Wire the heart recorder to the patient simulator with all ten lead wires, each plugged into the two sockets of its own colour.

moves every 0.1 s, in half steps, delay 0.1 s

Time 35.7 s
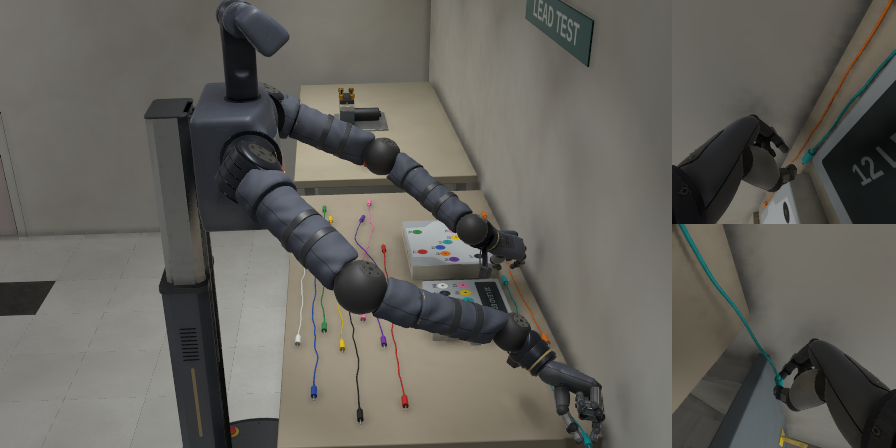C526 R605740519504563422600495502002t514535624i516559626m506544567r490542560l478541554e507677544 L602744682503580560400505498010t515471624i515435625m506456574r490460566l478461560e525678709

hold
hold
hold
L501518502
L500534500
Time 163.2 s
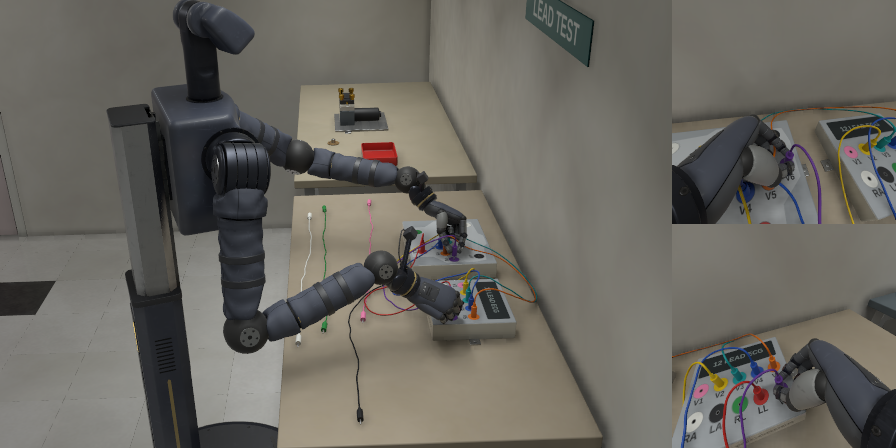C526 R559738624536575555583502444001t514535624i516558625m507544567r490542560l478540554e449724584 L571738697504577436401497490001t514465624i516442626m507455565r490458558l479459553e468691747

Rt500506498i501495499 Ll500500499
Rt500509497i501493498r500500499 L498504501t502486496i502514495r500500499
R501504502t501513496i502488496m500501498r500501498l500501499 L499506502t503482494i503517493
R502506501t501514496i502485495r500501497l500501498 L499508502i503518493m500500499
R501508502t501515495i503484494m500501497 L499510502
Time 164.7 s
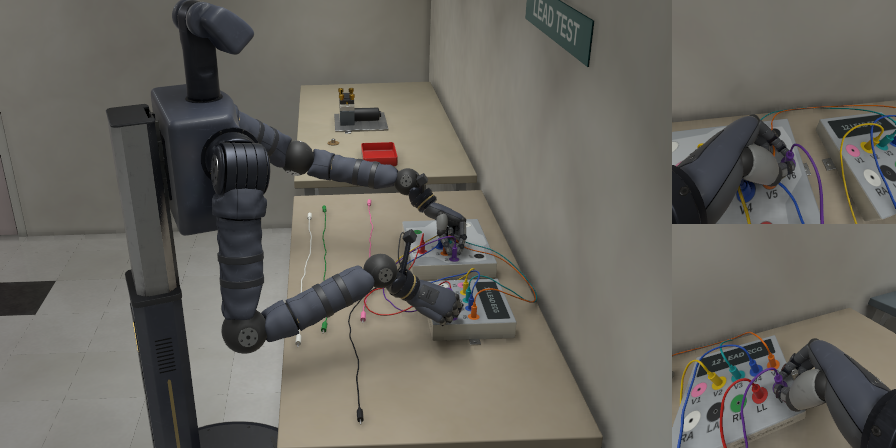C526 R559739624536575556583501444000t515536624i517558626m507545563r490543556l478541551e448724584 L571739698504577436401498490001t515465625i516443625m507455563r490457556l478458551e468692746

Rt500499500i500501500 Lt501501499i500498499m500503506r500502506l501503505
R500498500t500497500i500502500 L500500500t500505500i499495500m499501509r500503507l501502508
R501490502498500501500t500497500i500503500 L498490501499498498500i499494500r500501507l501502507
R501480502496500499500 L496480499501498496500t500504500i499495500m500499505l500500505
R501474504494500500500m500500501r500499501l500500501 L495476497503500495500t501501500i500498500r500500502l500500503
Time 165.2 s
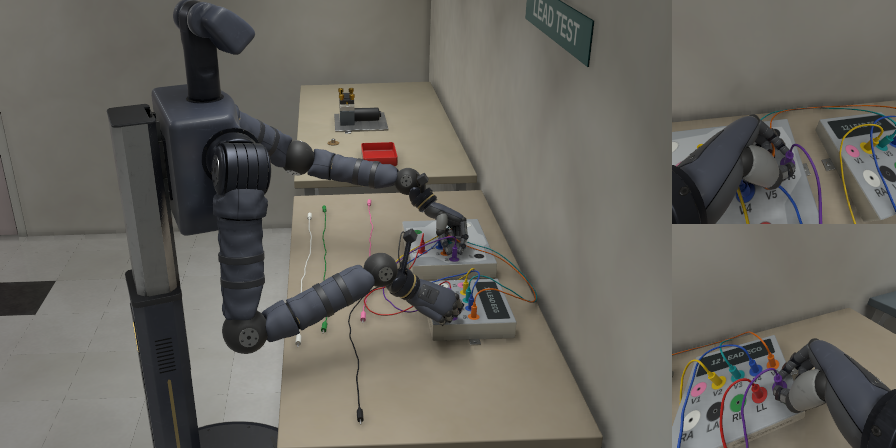C526 R559739624535576555583502444004t514533624i517561626m507545563r490543556l478541551e448724584 L571739697505577436401497490006t514468624i515438625m506457571r490460563l479461558e468692747

R499478504494500502500i499501499m500499505r500498504 L497478497m500500503r500500501
R499486502496500501500t501499500m500498507r500497506l501498505 L499484498501500498500i500501500l501500500
Rm500500505r500499504l501499503 Ll501500499
Rt500499500m500500502r500500504l501497504
Rm499500502r500501503l501498503 Ll500500499
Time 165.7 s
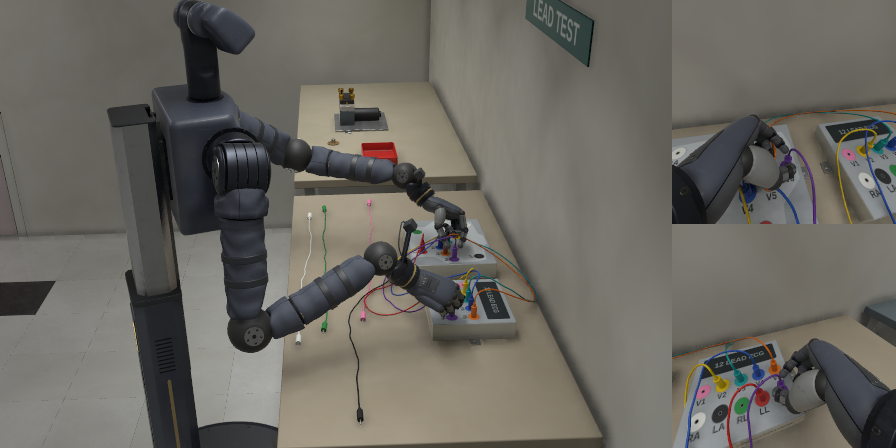C526 R559734625535578552583500444006t515532624i516563625m507543569r490541562l478540555e450724585 L571734697507578438401500489008t515469624i515437625m506456575r490460566l479461561e467691750

Rt500503500i500498500m499500505r500499504l501499504 Lt500496500i500503500m500500499
Rt500504500i500497500l500501503 L502498499t500495500i501504500
R502500499l500501502
Rt500503500i500497500 L501498498t499496500i500504500
Rt500502500i500497500 Lt500497499i500504499
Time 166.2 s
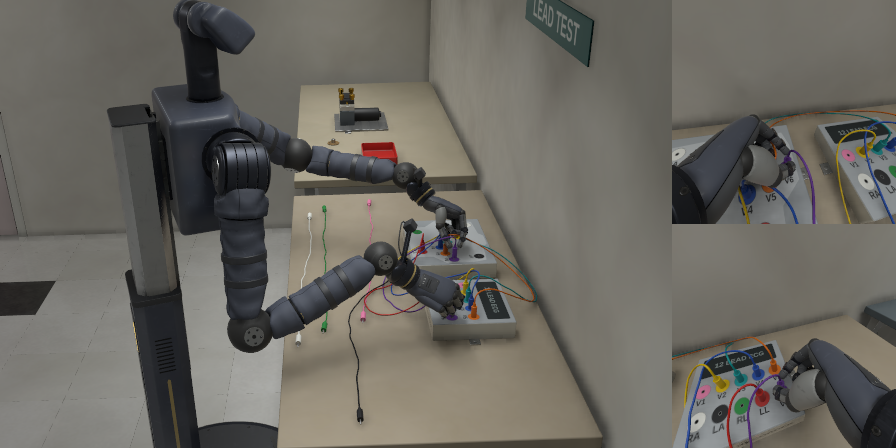C526 R559734625535578552583500444002t515535624i516561625m506544574r490540566l479539559e451724585 L571734697507578438401501490002t515465624i516440625m506457574r490460566l479461560e467691749

Ri500497500 Lt500498500i500502500
Rt500503499i500497499 Lt501496499i501504499m500500499
Rt500501500i500498500 L500502500t501489497i502510497m500500497r500500498l500500498
R498502501t501504499i501496499r500500499l500500499 L500504500t502483493i503517493r500500497l501500497
R500506500t501511496i502489496m500500497r500500497l500500498 L499506502t501486495i502514495m500500497
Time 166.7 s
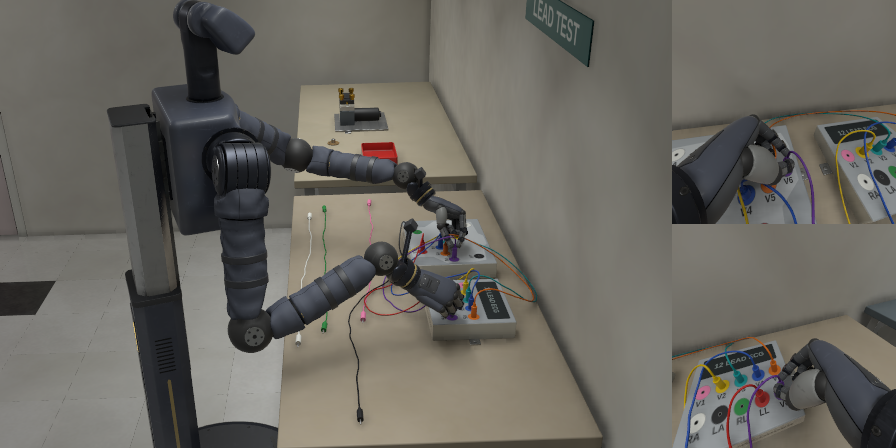C526 R559734625535578552583500444000t515537624i516557625m506544574r490540566l479539560e451724585 L571734697507578438401501490000t516461624i517445625m506456573r490460565l478461559e467691749

R500508500t502517494i503484493l501500497 L497510503t501487495i502512495m500500497r500500497l501499497
R500512500m500500497r500500497 L499516504i502513495m500500497r500500497
R500518500m500500497r500500497l501501497 L499522502t501486495m500500497l500500498
R502524499i502485494m500500497r500500497 L499528502t500487495m500500497r500500497l500500498
R502528499m500500497r500500497l500500498 L501530502
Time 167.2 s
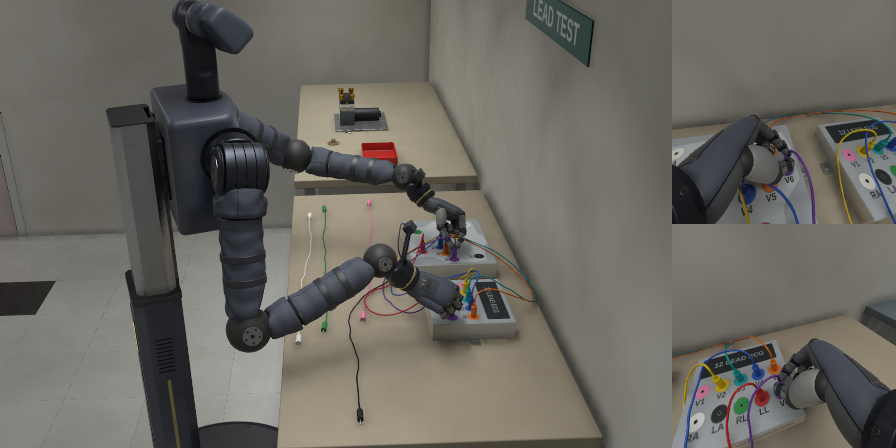C526 R559735625536577552583499444000t517539623i517555624m506544571r490540562l479539556e450724585 L571735697508577437401501490000t517460623i518445625m506456569r490460561l479460555e467691749

R502528499m500500497r500500497l500500498 L501532502i500512495m500500497r500499497l500499498
R502530501 L501530504
Rm500500497r500501497l500501498 Lt499488496m500500497l500499498
R500524500
Rm500500497l500501498 Lt499486495i502514495m500499498r500499499
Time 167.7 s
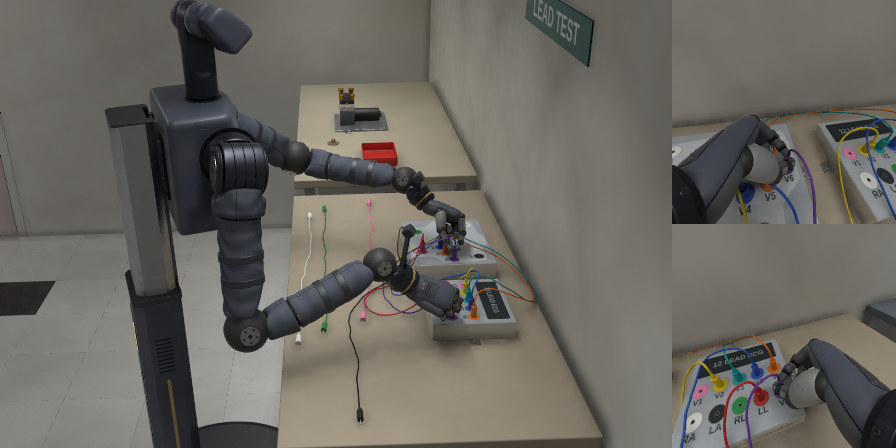C526 R559737624537577553583498444000t518539624i516555624m506544567r490540558l479540553e449724585 L571737697508577437401502490000t517460623i516445625m506456565r490459557l478459553e467692748

hold
R500520500r499501499 L499524504l500499499
R500508500t498510496i501491496m500500501r499500501l500500501 L501510502t499494497i501506497m500500502r500500501l500500501
R502494499t498498499i500502499m500500504r500500506l500499503e508498492 L500494500t498509500i499491500m500501507r500501504l501502503
R502490499t497491501i499509501m500499509r500499505l501498507 L500492500t498519501i499481501m500501506r500502508l501503506
R497486497t498490501i499510501l500499504 L499488504t499521501i499480501m500501508l501502506
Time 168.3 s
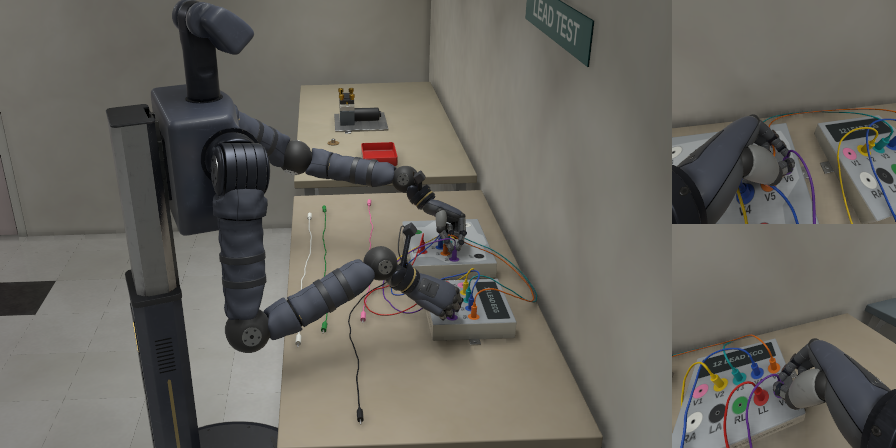C526 R560736624535578552583500444000t517537623i516556624m506544566r490541560l478540553e450724584 L571736697507578438401500490000t516464623i516442624m506456567r490459559l479460553e467692749

R484474480496498501500t499491501r500500502 L491474513l500500505
R470462459488496503500t499496501m500500502r500500502l500500502 L484460525501502498500t500506500i500495500m500501504r500500502e489482534
R457460442472492506500t500499500m500500502 L476460525516514489500m500500502r500500502e483478544
R446468432455486510500i499500500m500500501r500500502l501499502 L468468519530526481500
R443478429446484513500r500500502l501500502 L463476510541536474500
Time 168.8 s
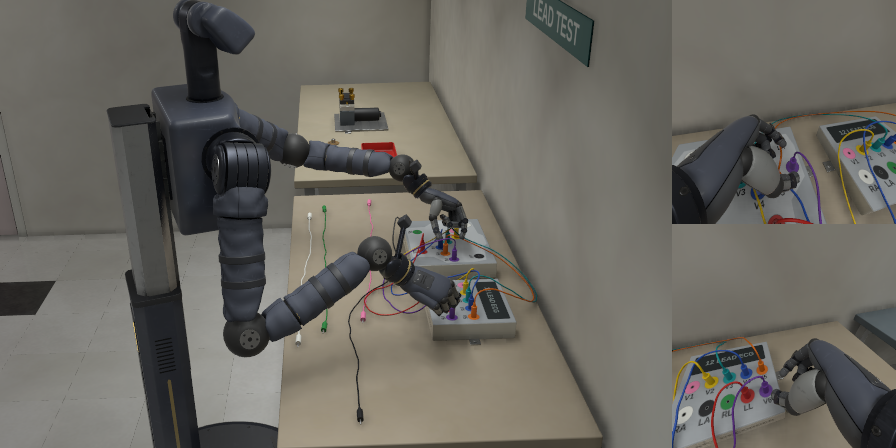C526 R552728614531586542585495448011t515528625i515565625m506543574r490540564l478539558e449720572 L567728702507582443400506496026t515482624i515424626m506457574r490460566l479461559e464687757

R445484428446484515500r500500502 L462484506544540471500
R445492430446484515500e497456424 L461490503543540469500
R444498433446484515500r500500501e492452426 L461496503543538469500
R444502435447484513500 L461500503546540471500
R446504434449484512500 L460502505546540471500
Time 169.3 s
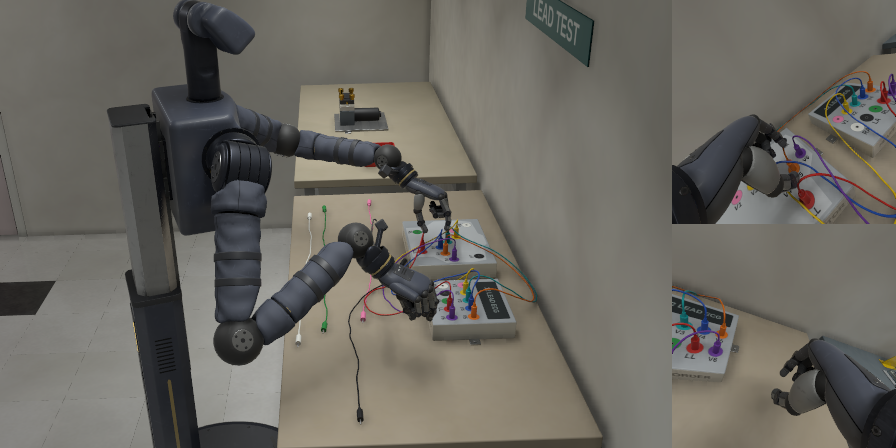C526 R538726596516599503593486465010t515529624i515565625m506543574r490540566l479539560e448711556 L558726704516595473409525533026t515482624i515424626m506457574r490460566l479461559e459684764

R446508432449486512500 L460508505546540471500
R444510433450486514500 L459512503544538471500
R442516433450486514500e468438447 L459514503544538471500
R444520433449486512500e468434451 L458520506544540471500
R443528431449486512500e464438460 L458526507543540469500
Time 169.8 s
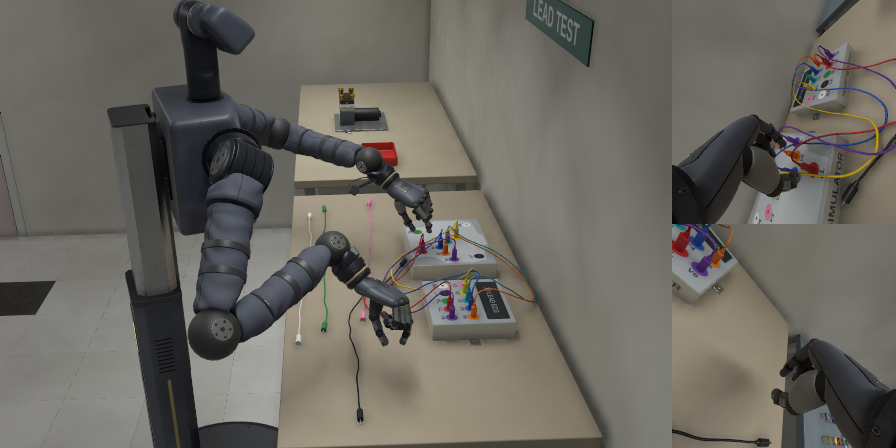C526 R522728577507591459598486485010t515529624i515565625m506543574r490540566l479539560e439697541 L549728707539592504437524573026t515481624i515424626m506457574r490460566l479461559e452681771

R443534431452486513500e466442468 L459534509543538469500
R447544438456488512500e473454476 L461544509542536474500i500501500
R456552446459488509500e482470486 L469552507537532477500
R471556462474492505500e487490497 L481556505523520485500
R482552480488498503500e491504505 L488554503509508493500
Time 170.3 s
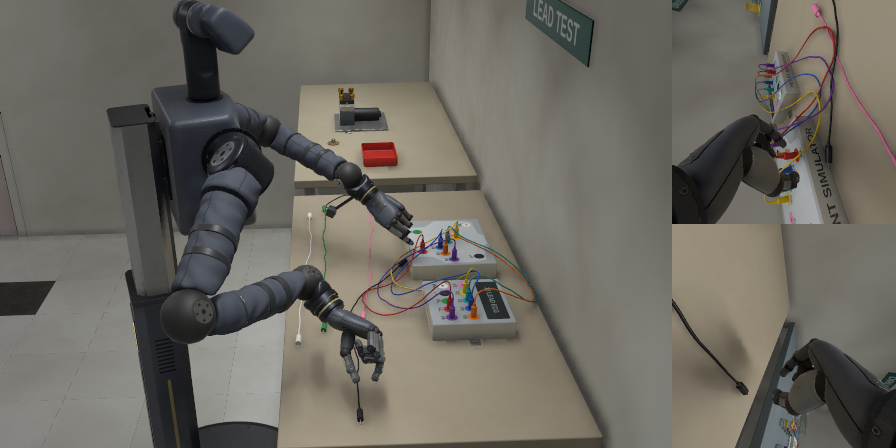C526 R507739557507564424600494504010t515529624i515565625m506543574r490540566l479539560e431683533 L539738710567572518472501596026t515482624i515425626m506457574r490460566l479461559e444683775

R492532492e495506505 L496532501
Re498502501
R500502500 L501502502
hold
L501504502501500502500
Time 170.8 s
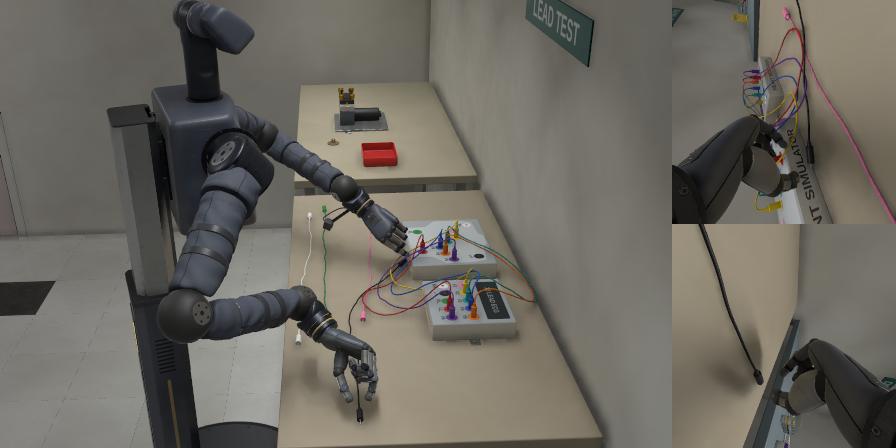C526 R505744555506563422600495504010t515529624i515565625m506543574r490540566l479539560e430684534 L538744710569570518474500597026t515482624i515425625m506457574r490460566l479461559e443685774

L501518502501504502500i500499500
L501532502500508500500
L501536502
L500532500500502500500
L498526499
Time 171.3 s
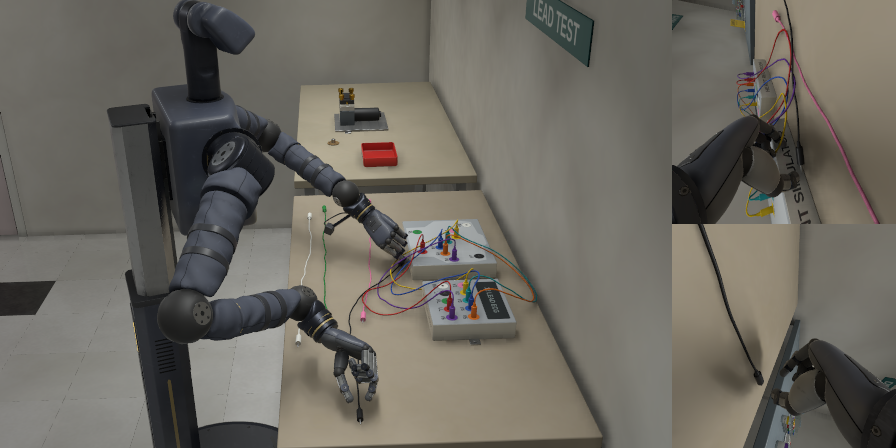C526 R505744555506563422600495504010t515529624i515565625m506543574r490540566l479539560e430684534 L538749710569571516478500597026t515482624i515425625m506457574r490460566l479461559e444685774

L499518498
L500510500
hold
hold
Lt500492500i500509500
Lt500488500i500512500
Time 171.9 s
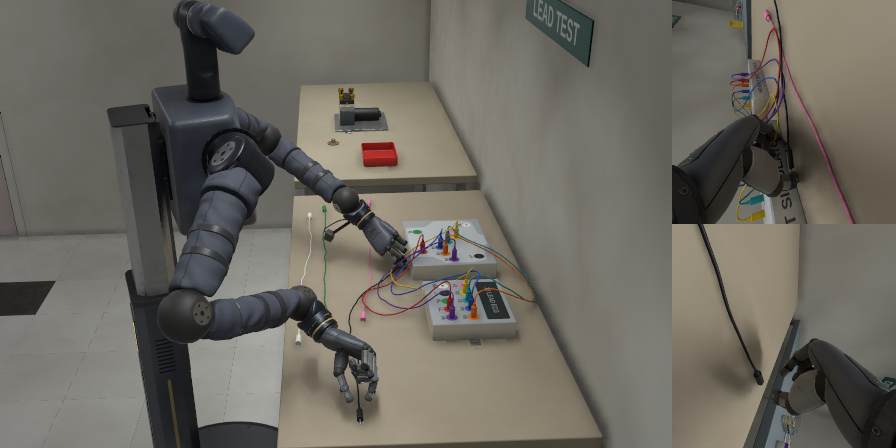C526 R505744555506563422600495504010t515529624i515565625m506543574r490540566l479539560e430684534 L538753710569571516478500598026t515482624i515425625m506457574r490460566l479461559e444687773

Lt500488500i500513500
Lt500489500i501513500
Lt501491500i501507500
L501502502t501499500i501505499
Lt501492498i502511497m500500499r500499498l500500499
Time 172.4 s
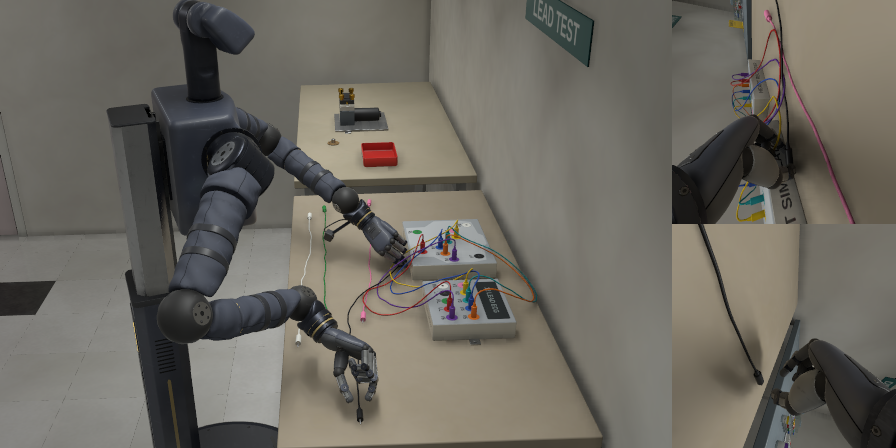C526 R505744555506563422600495504010t515529624i515565625m506543574r490540566l479539560e430684534 L538753710569571516478500598008t515469625i515437627m506457574r490460566l479461559e444687773

Lt501489497i502515496m500500497r500500497l501500497
hold
Lt501489497m500500497r500500497
Lm500500497r500500497l500500498
Lm500500497l500500498
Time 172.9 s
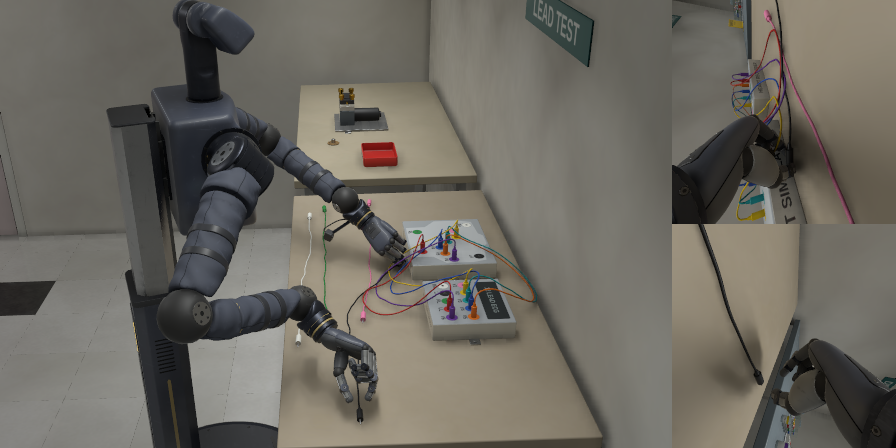C526 R505744555506563422600495504010t515529624i515565625m506543574r490540566l479539560e430684534 L537753710569571516478500597004t515468625i516442626m507457571r491460563l479461557e444687773

Lm500500497r500500497l500500498
Lm500500497l500499498
Lm500500497r499500497l500499498
hold
Lm500500497r500499498l500499498
hold
L498502501
L487498499m500499498r499499499l500499499
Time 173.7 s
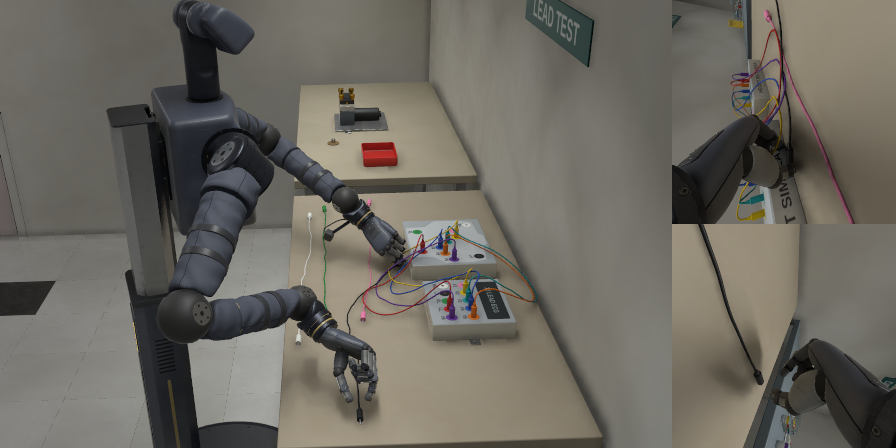C526 R505744555506563422600495504010t515529624i515565625m506543574r490540566l479539560e430684534 L537753710569571516478500597004t515468625i516442626m507456564r490459557l478459552e444687773

L481498499
L477502498t501492498i501507498r499499499
L481504499t501495499i501504499m500500501r500499500l501500501
Lt501495499m500500503r500499502l501501502
Lt501494499i501505499m500501504r500500503
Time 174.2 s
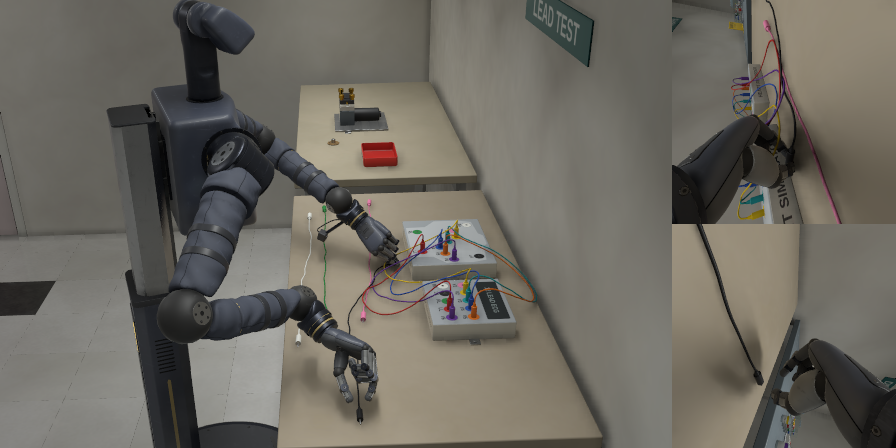C526 R505744555506563422600495504010t515529624i515565625m506543574r490540566l479539560e430684534 L533753710569571516478500597003t514467624i516443626m507455563r490458557l478458552e440688774

Lt501493498i501507498l500501502
Lt501492498
Lt501494498i501505498
Lt501502500i500496500m500500502r500500502l501501502
Lt501511500i499485500m500502504r500502504l501501504
Lt501514500i499482500m499500507r500503504l500500503
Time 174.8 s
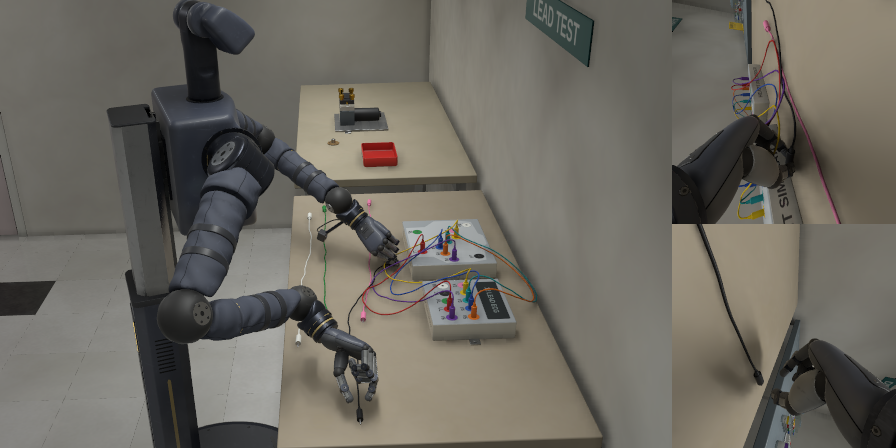C526 R505744555506563422600495504010t515529624i515565625m506543574r490540566l479539560e430684534 L533753710569571516478500597004t514468624i516442625m507456568r490459560l478460555e440688774

Lt500513500i499481500r500502503l500500503
Li500487499r500500502
Lt501505500i500491499
Lr500499501
L500500500i500499500r500499501l500501501
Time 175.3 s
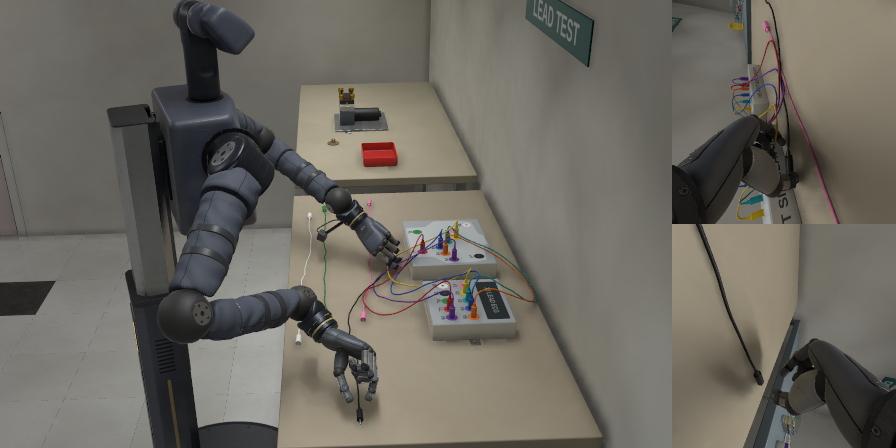C526 R505744555506563422600495504010t515529624i515565625m506543574r490540566l479539560e430684534 L533754710569571516478500598029t514482624i515420625m506456574r490461565l478460558e440688774

Lt501497500i500503501
L500490500t502491499i501508500m500500498r500499498l501500499
L500472500t502489499i501509500m501500497r500500497l501499497
L501464496499490498500t501492499r500500497
L502472493501472496500t499506501i499499501m500500502r500500502l500500501
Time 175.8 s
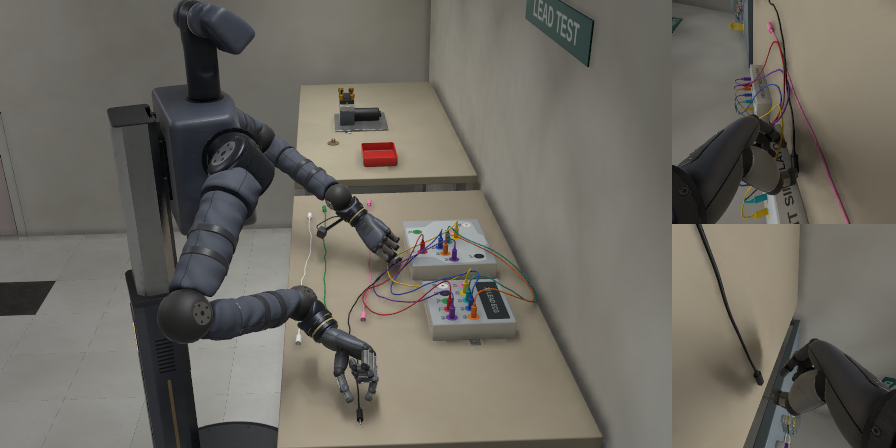C526 R505744555506563422600495504010t515529624i515565625m506543574r490540566l479539560e430684534 L533749710569570518475500597016t516473623i516428625m506456571r490460563l479460557e439688774

L500482492502456493500t499508501r500500502
L502486493502444493500
L505488495502438491500r500500501e474588414
L505490495504438491500r500500501l500501501
L505492495504440491500
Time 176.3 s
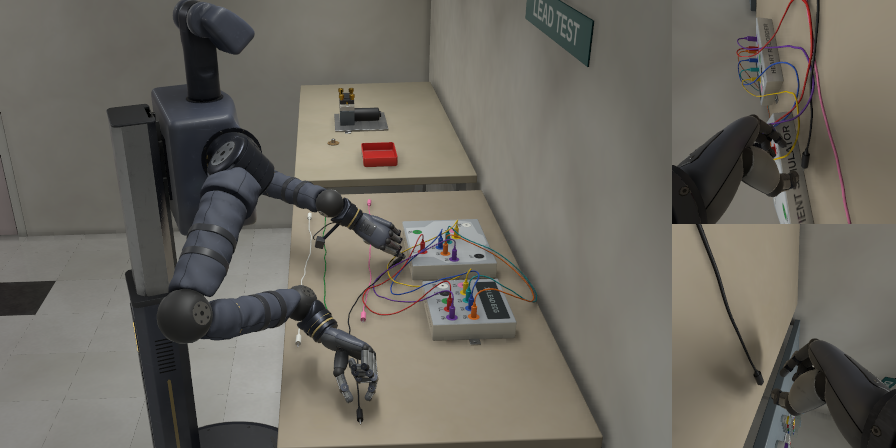C526 R505744555506563422600495504010t515529624i515565625m506543574r490540566l479539560e430684534 L533745709558567546437501578026t515481624i515424626m506456574r490460565l479460559e431707760

L502494493502444493500
L502496493502454493500
L503498495503466495500
L503500497503478497500
L501500498501490498500
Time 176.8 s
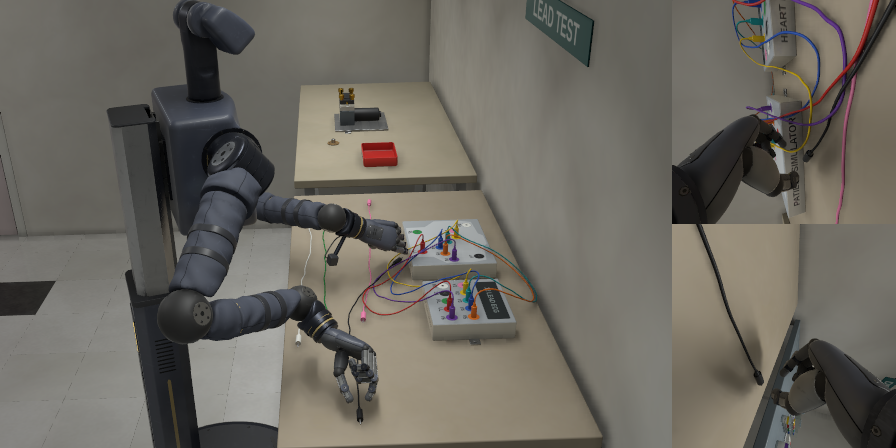C526 R505744555506563422600495504010t515529624i515565625m506543574r490540566l479539560e430684534 L533744709538563568411504546026t515481624i515424626m506456574r490460566l478461560e431719739

hold
hold
hold
L501486504500520500500t500495500i500507500
R502500499500502500500 L498474509500538500500
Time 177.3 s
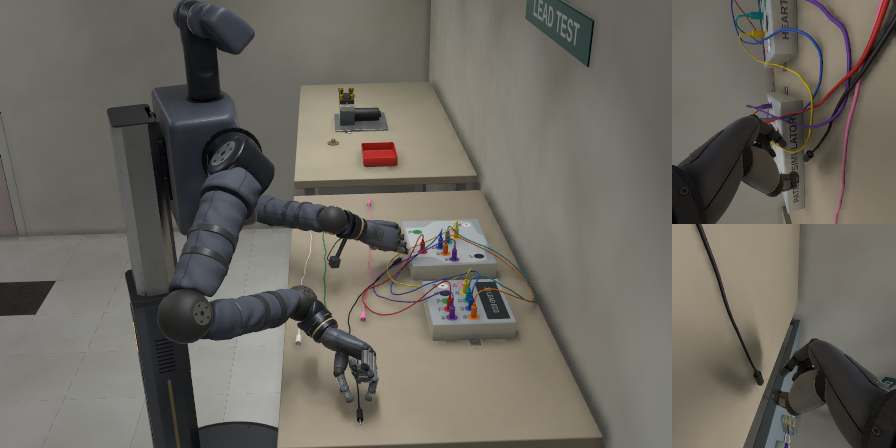C526 R505744555506563422600495504010t515529624i515565625m506543574r490540566l479539560e430684534 L533744709538563568411505545026t515481624i515425626m506456574r490460566l478461560e431720736

R500502500 L497482528500530500500t500495500i500507500
R500506500 L497500540500512500500t500495500i500506500
R500514500 L498524532t500496500
R500518500 L501542512t500496500
R500520500 L504542493t500497499i500505498
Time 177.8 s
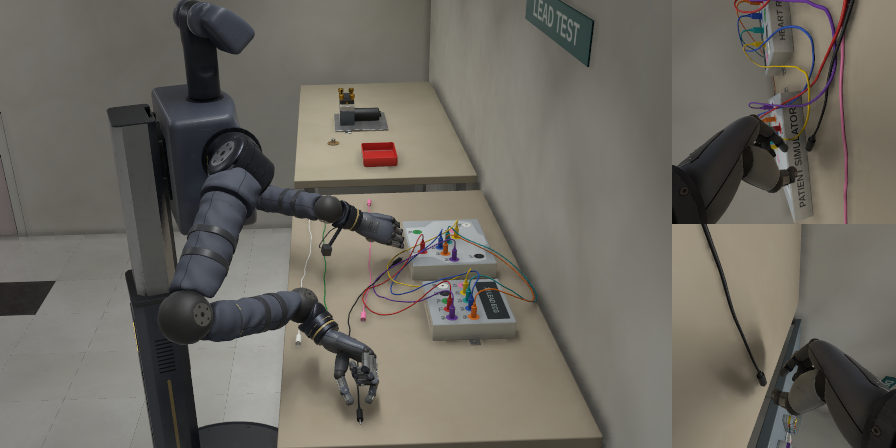C526 R506746555505563422600495503010t515529624i515565625m506543574r490540566l479539560e430685535 L533744715549563561420505560014t515474625i515434626m506456574r490460566l478461560e428715749

R500520500 L505530480t500498500i500501499
R500522500 L503524481
R500522500 L502522485
R500522500 L500520492
R500520500 L499518498i500499501
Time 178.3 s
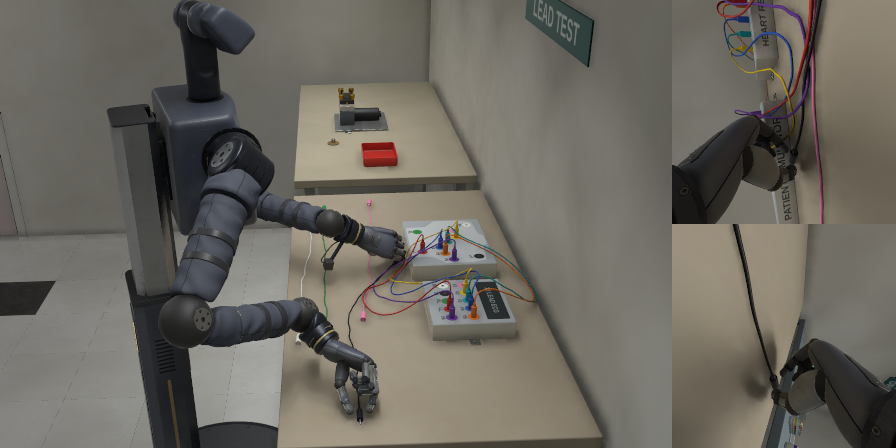C526 R506752555505563422600495503010t515529624i515565625m506543574r490540566l479539560e430688537 L534752711549562561420505560010t515471624i515436625m506456574r490460566l478461560e427717744

R500512500 L500512500
hold
L500504500i499500500
Rt503500500 Lt502500500
Rt503504500i501497500 Lt502496500i500506500
Rt502504500i500496500 Lt502495500i501507500
Rt502504500 Lt502495500i501507500
